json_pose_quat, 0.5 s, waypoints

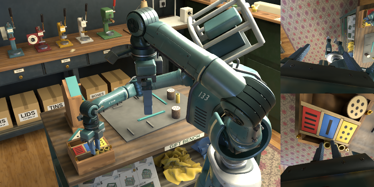R 542 -139 89, 0 1 -100, -59 -81 0, 23. L 327 228 535, 0 0 -100, 0 -100 0, 110. Base. Camera 370 937 935, -3 -88 -48, -100 7 -5
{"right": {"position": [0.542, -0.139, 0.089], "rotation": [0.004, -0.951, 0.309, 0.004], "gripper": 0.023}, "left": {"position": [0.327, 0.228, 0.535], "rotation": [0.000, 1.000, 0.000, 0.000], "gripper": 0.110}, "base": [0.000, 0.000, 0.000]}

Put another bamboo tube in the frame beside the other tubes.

{"right": {"position": [0.542, -0.139, 0.091], "gripper": 0.035}}
